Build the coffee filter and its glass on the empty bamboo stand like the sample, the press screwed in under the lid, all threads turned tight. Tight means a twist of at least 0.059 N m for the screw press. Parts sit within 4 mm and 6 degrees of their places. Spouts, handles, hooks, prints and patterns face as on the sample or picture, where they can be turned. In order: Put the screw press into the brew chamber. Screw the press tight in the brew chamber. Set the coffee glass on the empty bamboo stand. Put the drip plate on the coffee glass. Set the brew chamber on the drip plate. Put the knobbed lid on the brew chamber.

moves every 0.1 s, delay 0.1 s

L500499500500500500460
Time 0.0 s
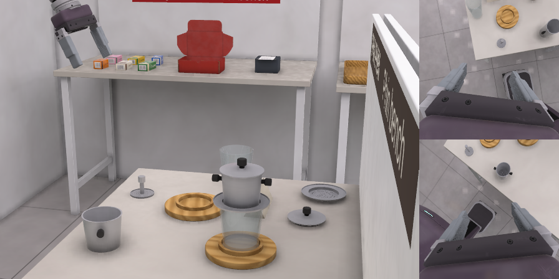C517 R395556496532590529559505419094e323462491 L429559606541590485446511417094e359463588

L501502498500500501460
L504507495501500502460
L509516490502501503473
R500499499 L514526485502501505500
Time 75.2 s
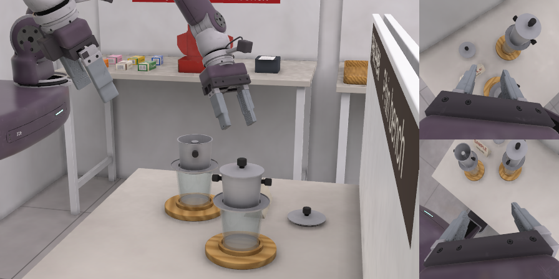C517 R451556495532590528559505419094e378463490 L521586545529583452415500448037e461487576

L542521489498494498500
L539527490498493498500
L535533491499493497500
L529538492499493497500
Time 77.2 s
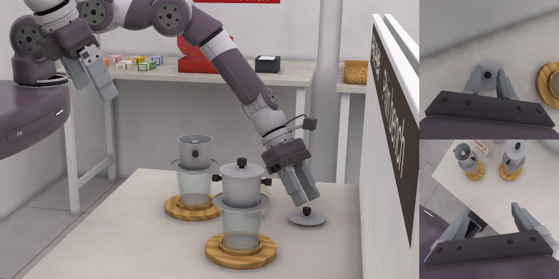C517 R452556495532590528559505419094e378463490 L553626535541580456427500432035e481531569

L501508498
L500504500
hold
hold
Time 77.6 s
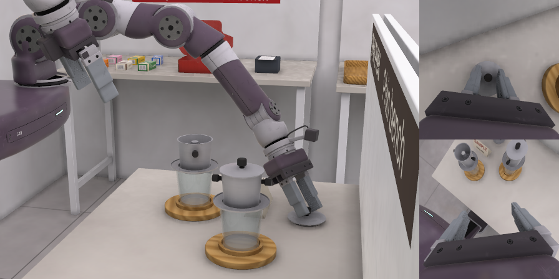C517 R451556495532590528559505419094e378463490 L554630534541580456427500432035e482534569

hold
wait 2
L498498500
hold
hold
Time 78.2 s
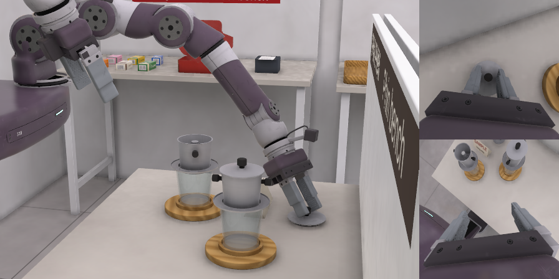C517 R451556495532590528559505419094e378463490 L554629535541580456427500432035e482534569

hold
L499499500500500500465
hold
hold
hold
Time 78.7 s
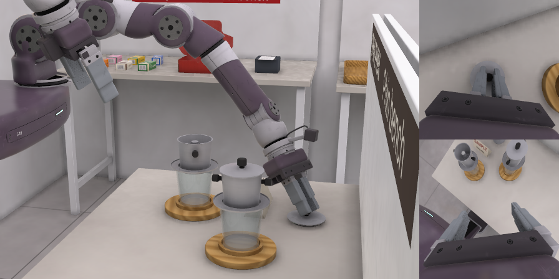C517 R451556495532590528559505419094e378463490 L554629534541580456427500432017e482534568

L499496500
L499490500
L498479501
L497467501
L494458503
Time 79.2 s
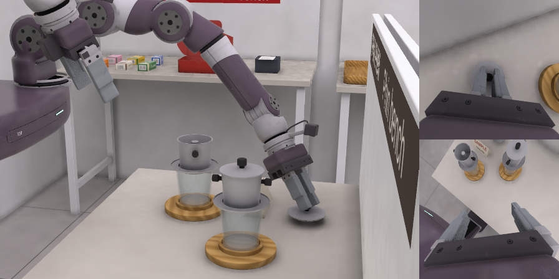C517 R452556495532590529559505419094e378463490 L553623535541580456427500432017e481526569

L489453504
L486452506
L483452508500501500500
L480452509
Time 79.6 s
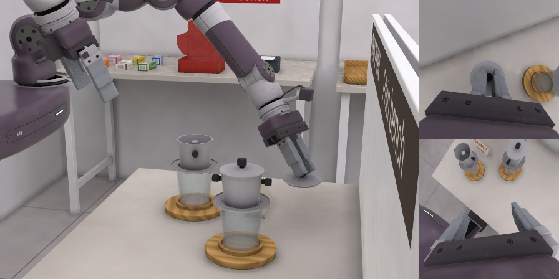C517 R451556495532590529559505419094e378463490 L549603537542579456427501432017e474507571

L476454510500501501500
L471460512
L465466516500501501500
L460475519
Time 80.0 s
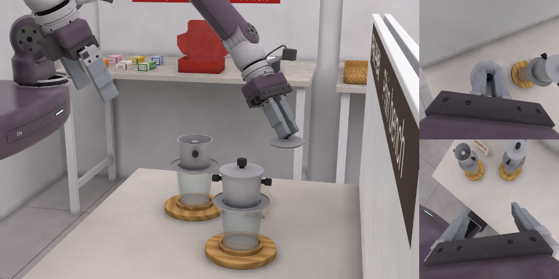C517 R451556495532590529559505419094e378463490 L538584542542579455426500432017e462489575

L456485520500501501500
L453492521
L452498522500502501500
L452502522e476486512
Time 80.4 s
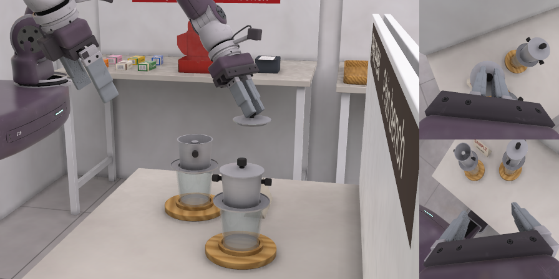C517 R451556495532590529559505419094e378463490 L520578551541579455426500433017e449479580

L453506522e478489511
L455508520e481493510
L459511518501501501500
L467510514
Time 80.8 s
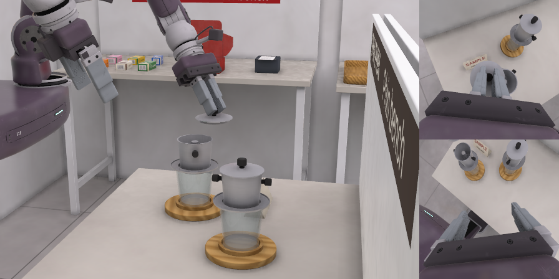C517 R451556495532590529559505419094e378463490 L500581561541579454425500434017e440476585

L478508509
L488505505
hold
hold
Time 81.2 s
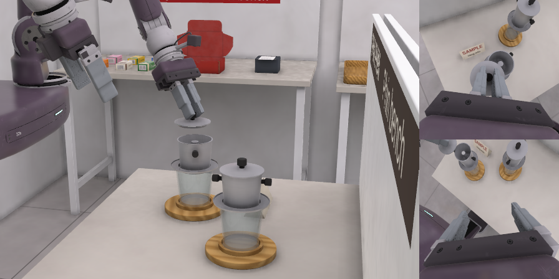C517 R451556495532590528559505419094e378463490 L492584564540579455425500434017e438476586

hold
hold
L500499494
L501499486
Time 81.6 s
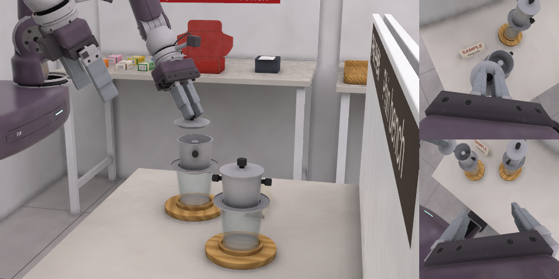C517 R451556495532590528559505419094e378463490 L492584563540580455425500434017e438476586

L503500475
L504500469
L504500473
L502500481
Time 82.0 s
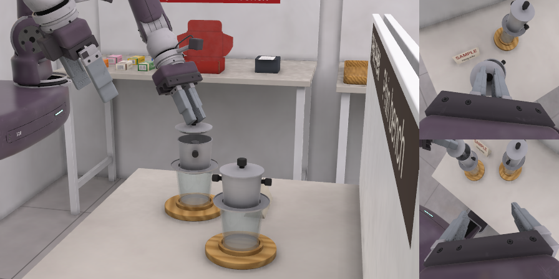C517 R451556495532590528559505419094e378463490 L494584552540580455425501434017e438477580

L500503491
L500506498
L500508501
L499509501
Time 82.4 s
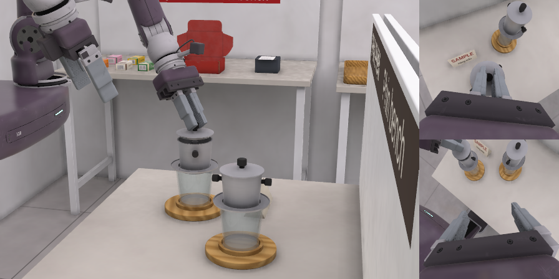C517 R451556495532590528559505419094e378463490 L494587550540580455425500434017e440479579

L499507500
L498505500
L498502500
hold
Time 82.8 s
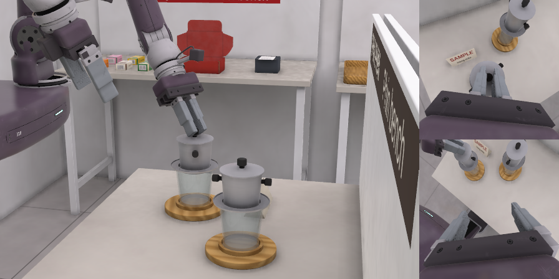C517 R451556495532590528559505419094e378463490 L494589550540579455425501434017e441481579

hold
hold
L499500500500500500510
L499499500500500500509
hold
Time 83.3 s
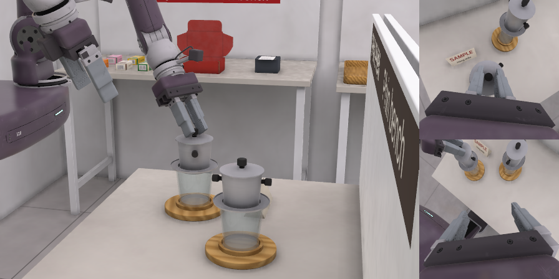C517 R451556495532590528559505419094e378463490 L494589550540580455425501434027e441481579

hold
L500499500500500500509
hold
hold
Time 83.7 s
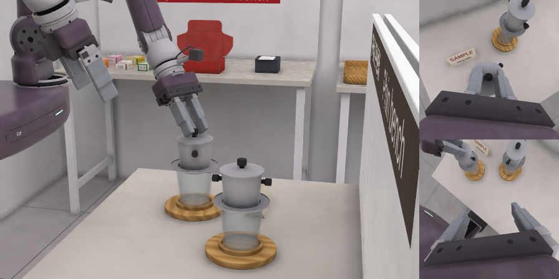C517 R451556495532590528559505419094e378463490 L494589550540580455425501434035e441481579

hold
L499496500
L498491502
L500483506
L506474512
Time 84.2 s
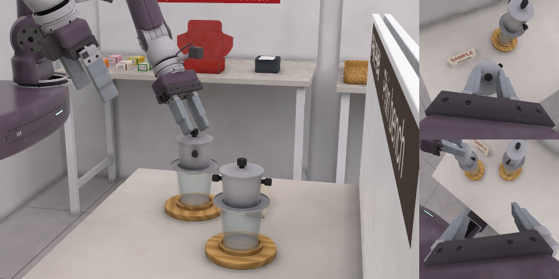C517 R451556495532590529559505419094e378463490 L494587551540580455425501434035e439478579

L516471518
L527472524
L532474526
L531476524
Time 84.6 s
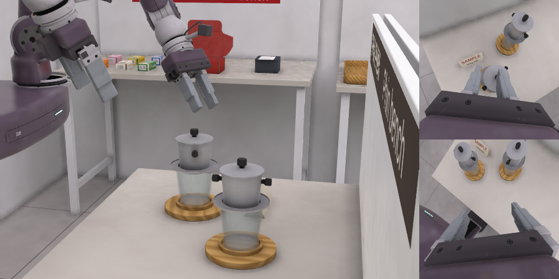C517 R451556495532590529559505419094e378463490 L502574559540580454425500434035e439472584

L525481519
L516487513
L508492507
hold
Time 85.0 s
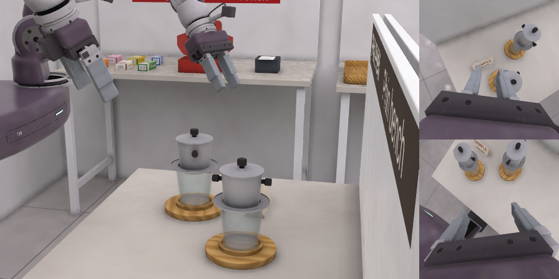C517 R451556495532590528559505419094e378463490 L512567567540580454425500434035e441472587

hold
hold
hold
hold
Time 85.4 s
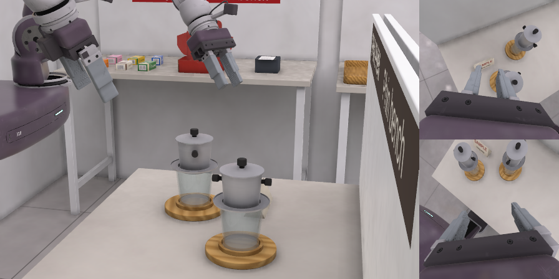C517 R451556495532590528559505419094e378463490 L512567567540580455425500434035e441472586

hold
hold
hold
hold
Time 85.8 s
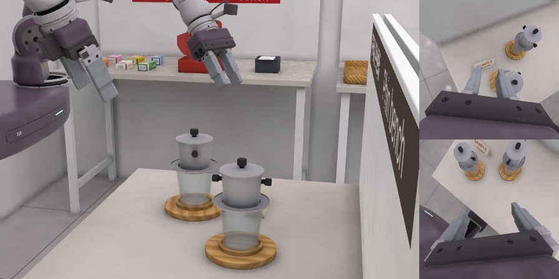C517 R451556495532590528559505419094e378463490 L512567567540580455425500434035e441472586

done
